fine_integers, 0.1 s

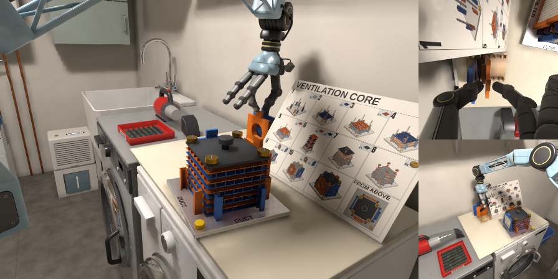R 897 -67 183, -6 3 -100, -94 34 7, 18, tips 0 -22 176, 30 123 159, 0 19 178, -30 124 157. Base. Camera 91 -519 402, 71 60 -36, 65 -76 3
89669,-6716,18323,17864,-25427,-947,1760,0,-2203,17574,3034,12276,15879,0,1887,17770,-3034,12430,15708,0,0,0

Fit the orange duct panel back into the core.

89541,-6455,16826,17953,-25325,-945,1764,0,-2221,17564,3034,12528,15667,0,1921,17781,-3034,12472,15767,0,0,5
